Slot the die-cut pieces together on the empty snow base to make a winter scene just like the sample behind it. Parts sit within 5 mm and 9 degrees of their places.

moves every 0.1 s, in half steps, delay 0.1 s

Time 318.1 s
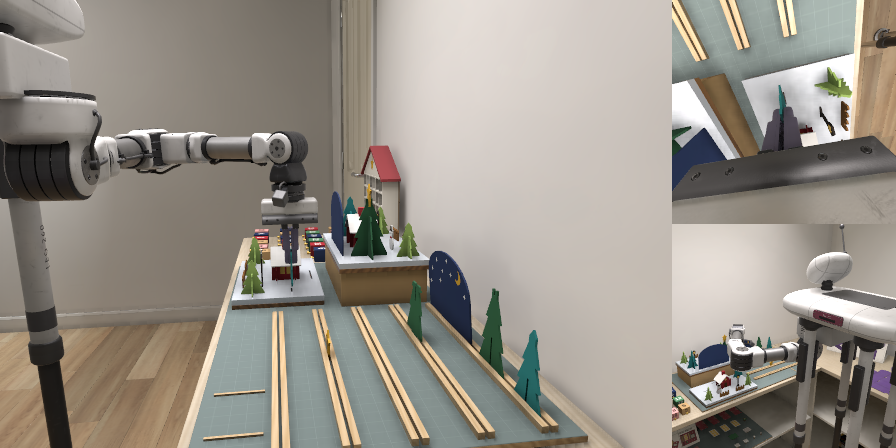C510 R476563484500600499401500487003e393504520

R498510500
R498508500
R500506500
R502506500
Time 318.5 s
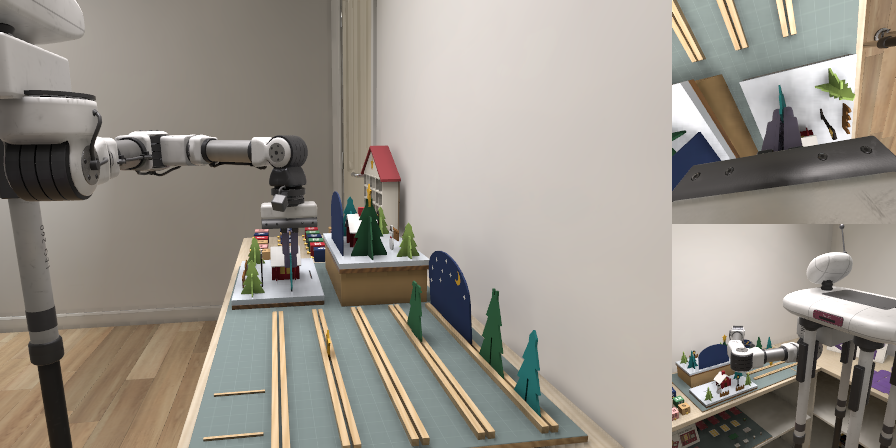C510 R476565484500600499401500487003e392505520

R500506500
R500506500
R500508500
R500508500
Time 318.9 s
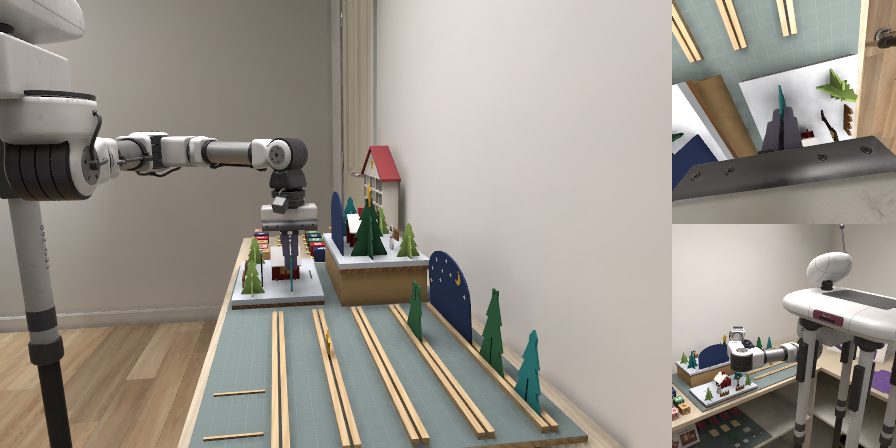C510 R476566484500600500401500487003e393506520

R500508500
R500506500
R500506500
hold
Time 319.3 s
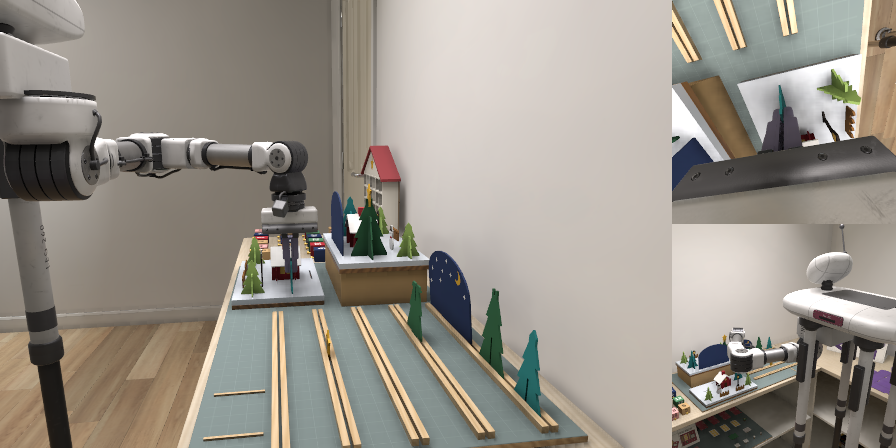C510 R476568484500600500401500487003e393507521

hold
hold
R500500500500500500521
hold
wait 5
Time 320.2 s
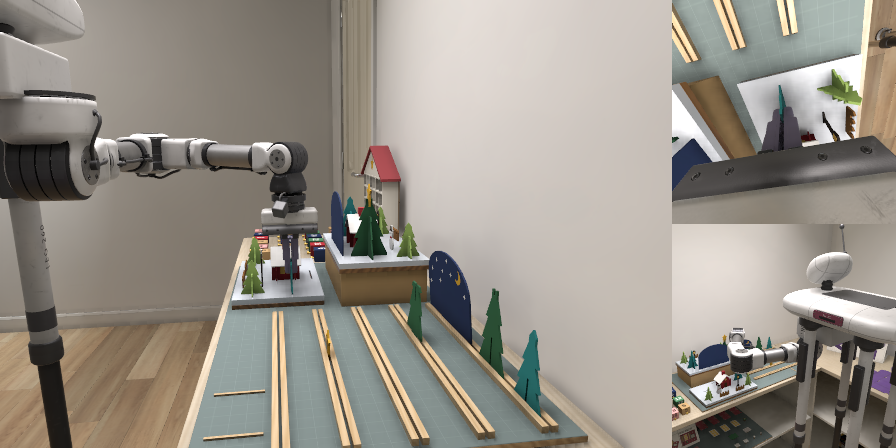C510 R476568484500600499401500487003e393507521

hold
hold
hold
hold
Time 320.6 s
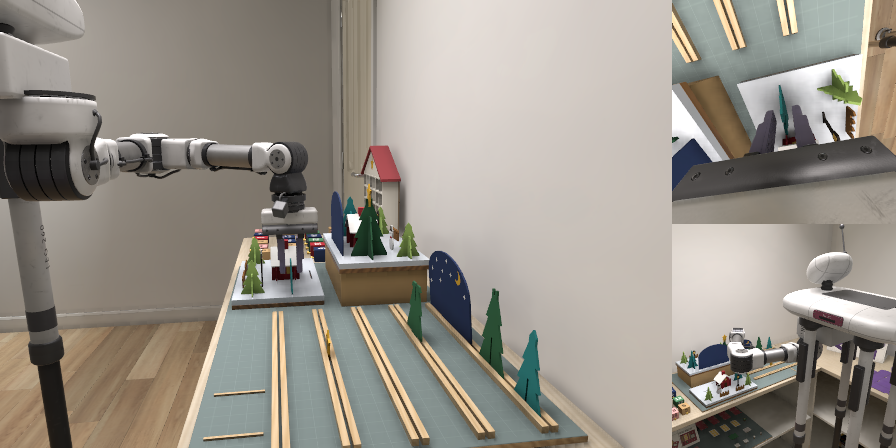C510 R476568484500600499401500487024e393507521

hold
R502484496
R504468488
R510454468
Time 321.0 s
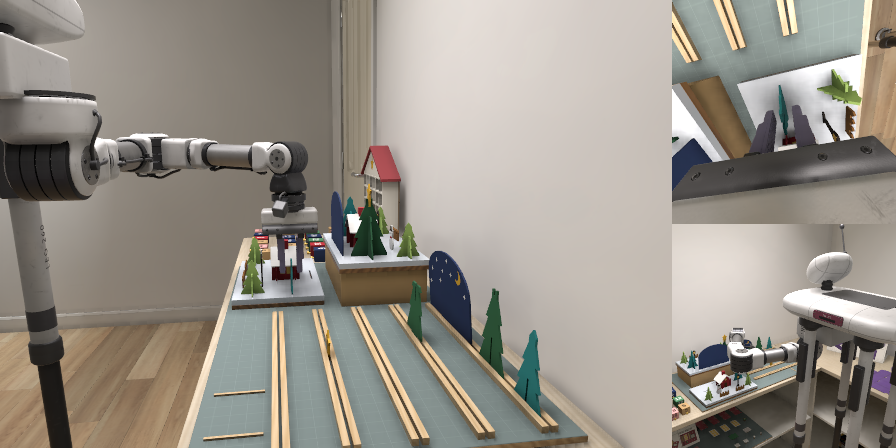C510 R476567484500600499401500487024e393506521

R520448446
R531452424
R541462410500500500508
R551472404
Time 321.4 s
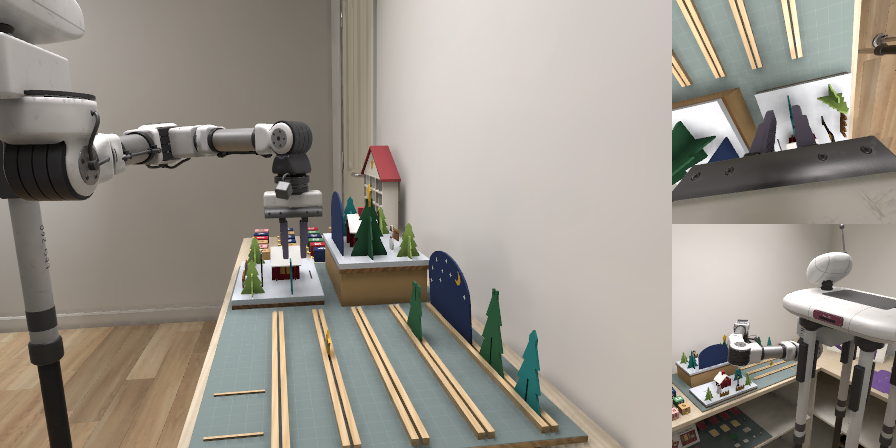C510 R480557473500600500401500487024e401501520

R557478406
R561484407
R565486407
R567488409
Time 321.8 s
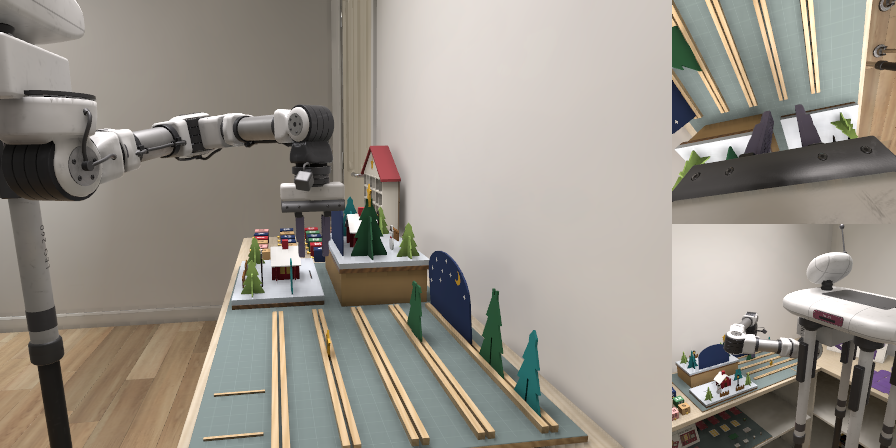C510 R489553456500600500401500487032e423496514

R569488411
R571488413
R571488415
R573488415
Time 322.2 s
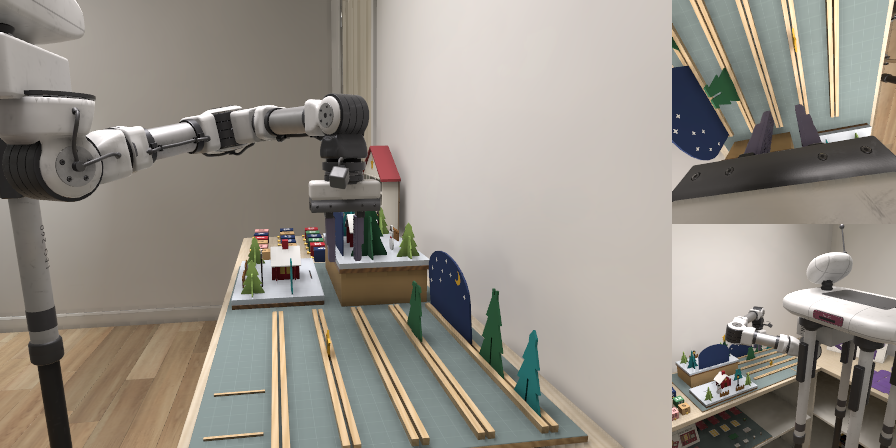C510 R503550438500600500401500487032e443494502

R575488417
R577488417
R577488419
R577488419
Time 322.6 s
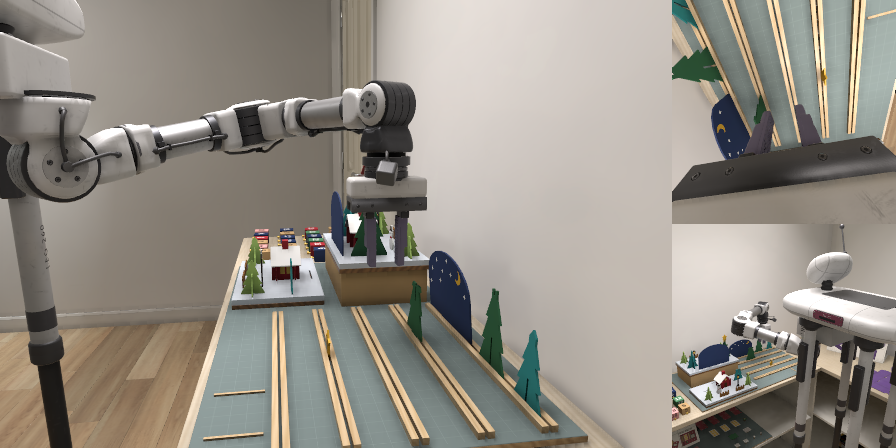C510 R520547418500600499401500487032e460493486

R579488421
R579488421
R581488423
R581492423
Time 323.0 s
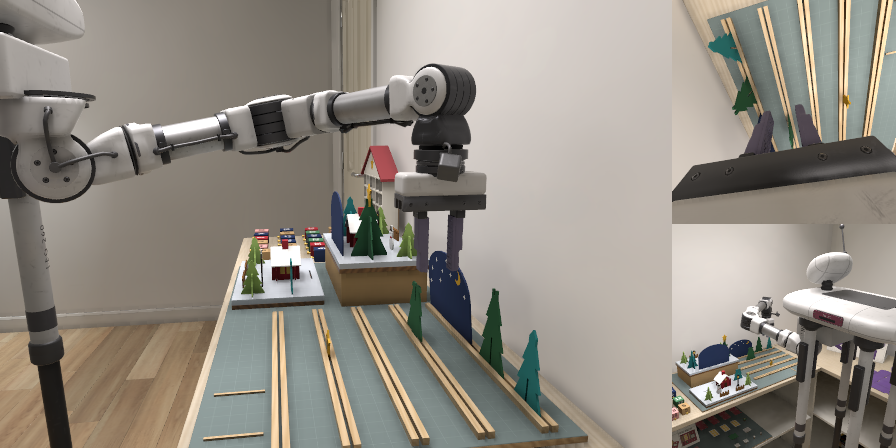C510 R534545404500600499401500487032e473492466

R581498425
R575510433
R564524445
R542538466
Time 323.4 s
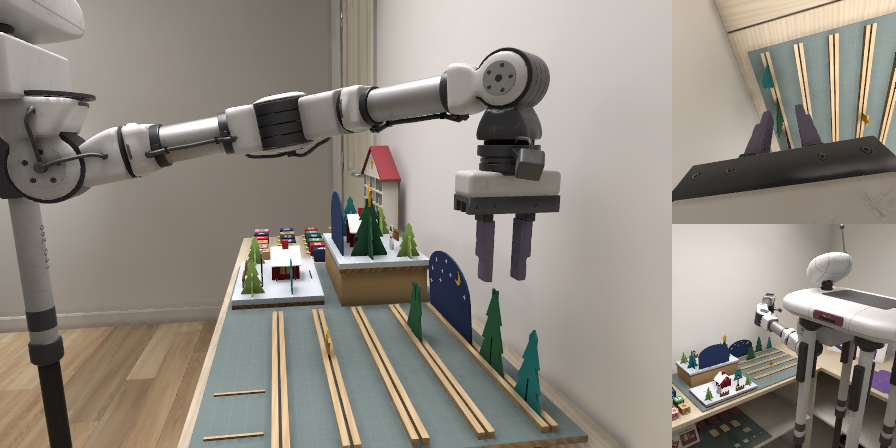C510 R552544386500600499401499487032e480494440

R522546484
R508542498
R502530502
R502520502
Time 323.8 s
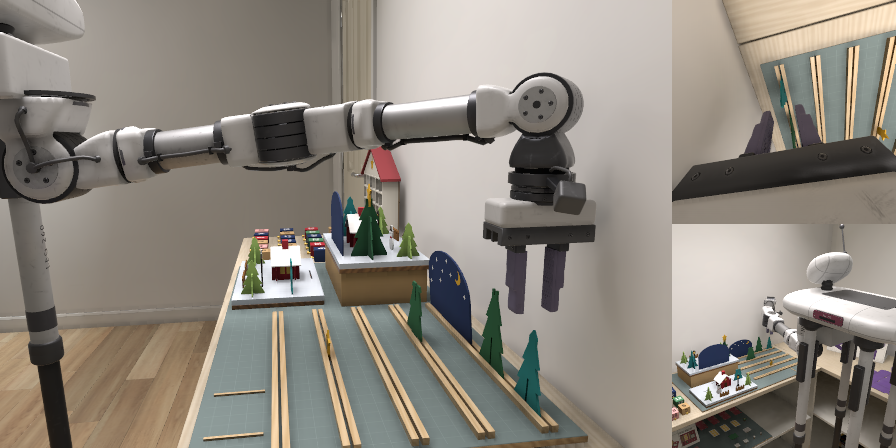C510 R558552381500600499401500487032e481499430

R502512500
hold
hold
hold
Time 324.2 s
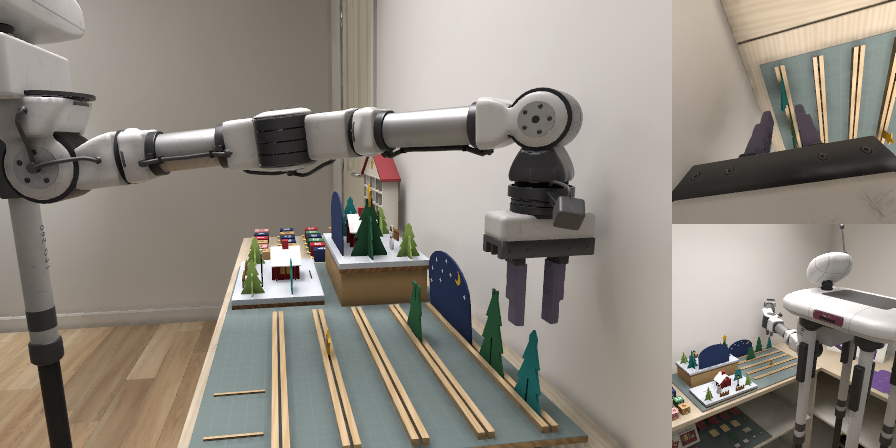C510 R558555381500600499401500487032e481500430

R498512500
R498524498
R498532498
R500534498
R500532500
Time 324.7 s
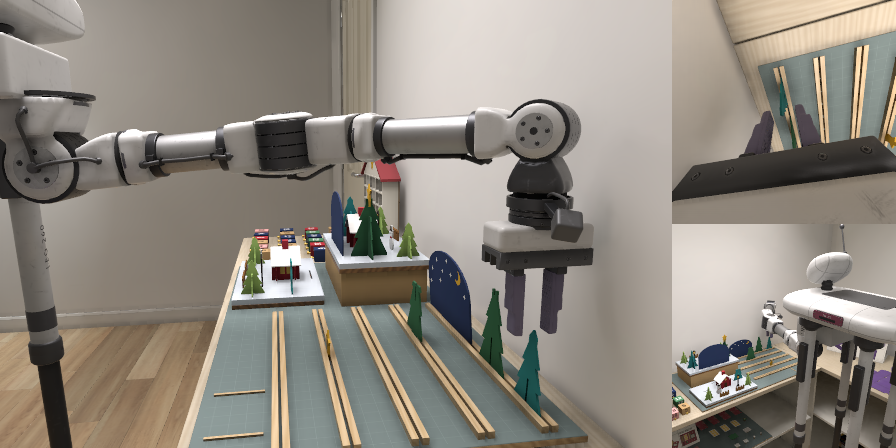C510 R558558381500600499401500487032e482502431

R500528500
R500520500
R500512500
R500504500
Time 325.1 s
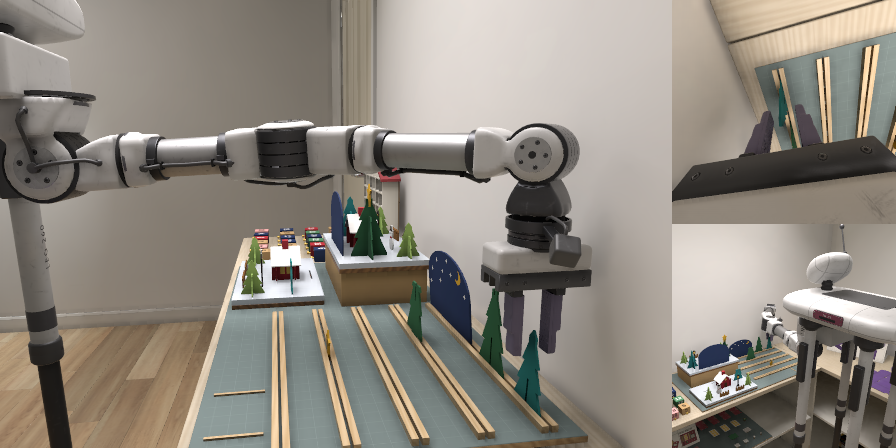C510 R558564381500600499401500487032e482505431

hold
R500500500500500502468
hold
hold
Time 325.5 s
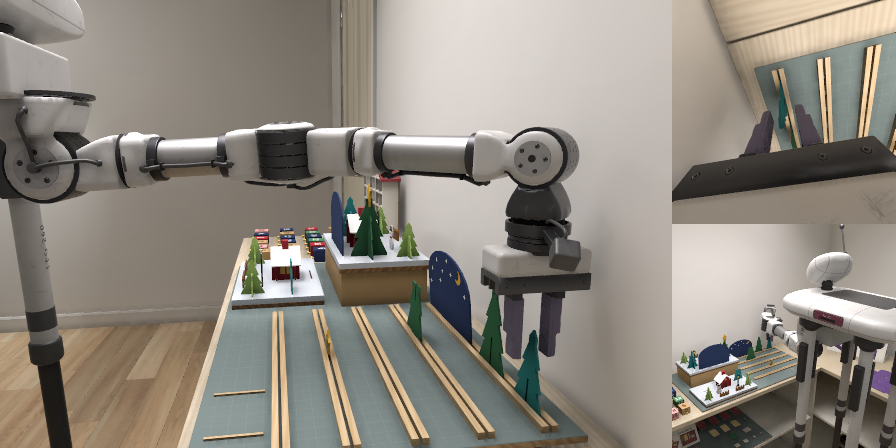C510 R558565381500600499401500487032e482505431

hold
hold
hold
hold
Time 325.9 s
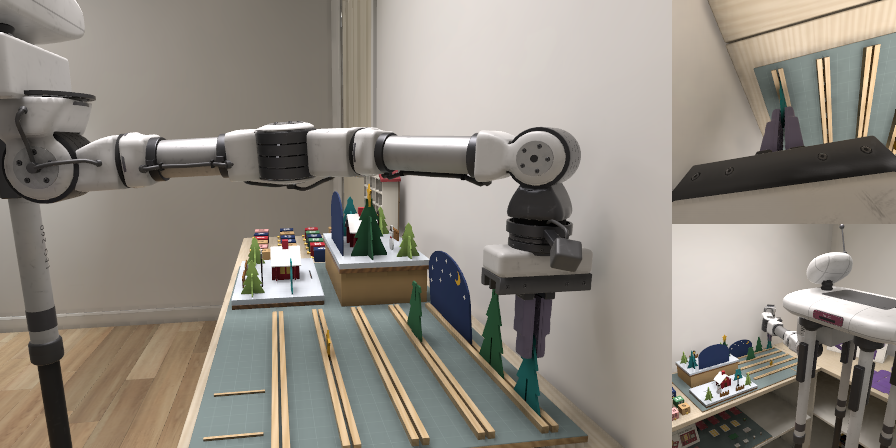C510 R558565381499600499401499487005e482506430

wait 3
R500484500
R498466502
R488448514500496500500
R474442530500492500500
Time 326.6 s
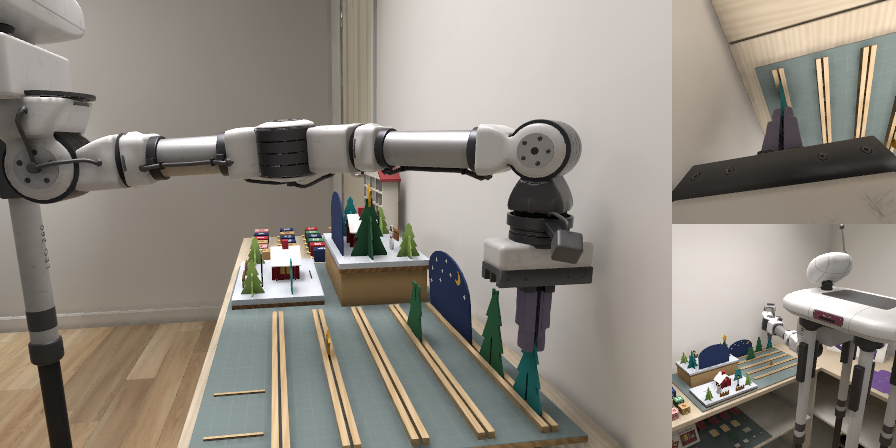C510 R558562381500600499401500487003e482504431

R458444554500484500500
R443454572500478500500
R433466585500470500500
R431474589500466502500
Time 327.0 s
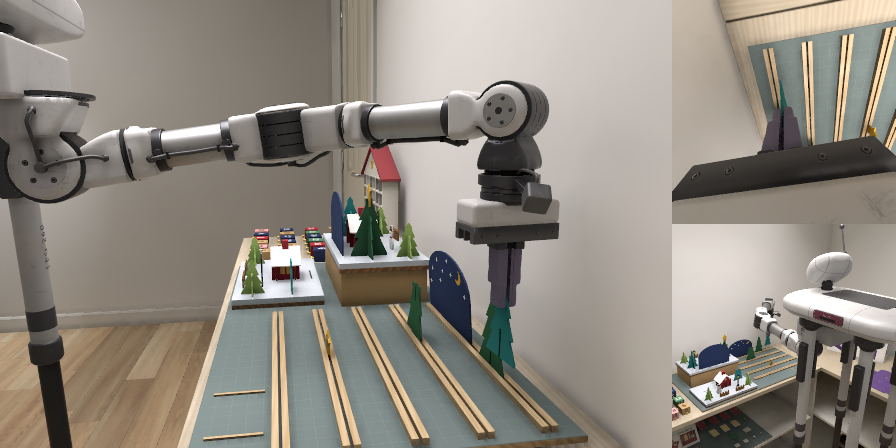C510 R550551390501600499403501477003e479497448

R433478587500462502500
R435480583500462502500e453488598
R437482579500460502500
R439484577500460502500
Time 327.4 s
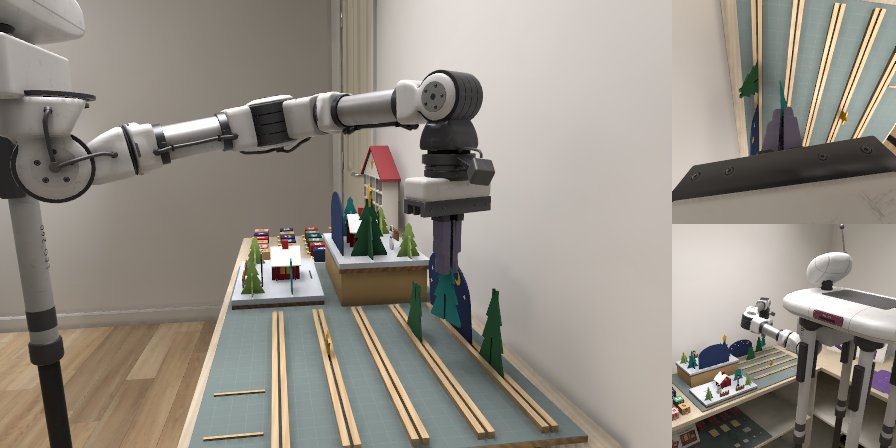C510 R536546408501600500412501453003e470492471

R441484572500460502500
R443482570500462502500
R445482570500462502500
R447484570500460500500
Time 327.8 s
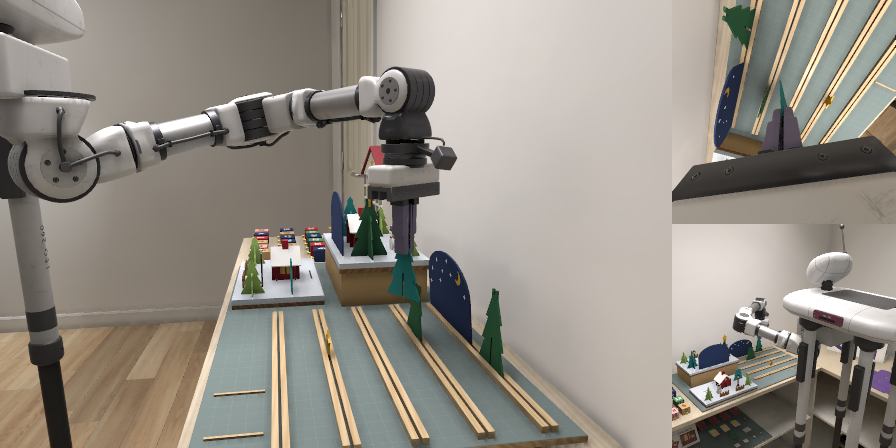C510 R524542423501600500428500431003e459489487

R445484568500460500500
R445484568500462500500
R445484570500462502500
R445482572500460502500
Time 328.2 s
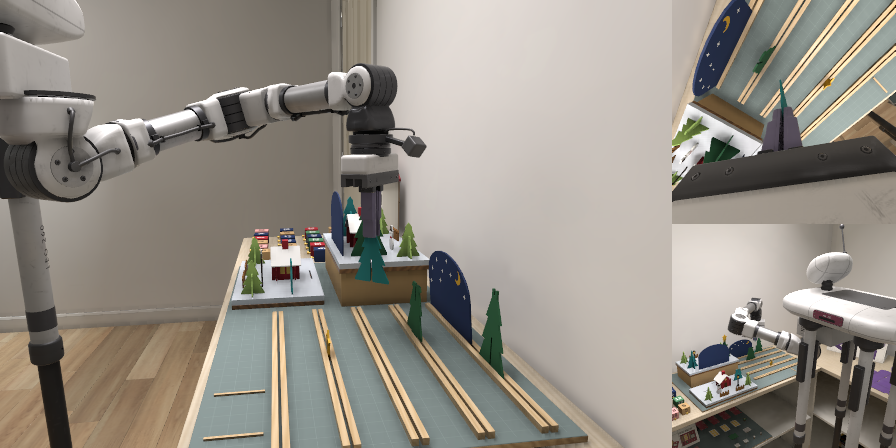C510 R513539437501600500450500413003e445486499

R443482572500460502500
R441482574500462500500
R437482579500462500500
R435480583500462500500
